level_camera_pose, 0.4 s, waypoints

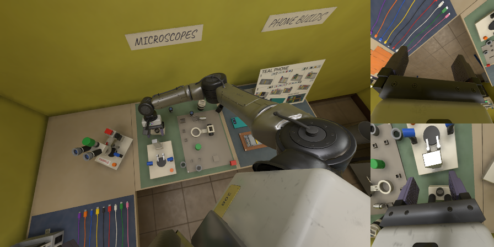R -167 719 221, 10 85 -52, -99 1 -16, 65. L -368 503 -237, 0 100 0, 64 0 77, 94. Base. Head -50 69. Camera 1646, 0 93 36, 100 0 0
R458680305510585448401501484065 L408626191500600500564500577094 B500500500 E500500

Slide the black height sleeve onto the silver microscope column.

R481680323497593463404507527065
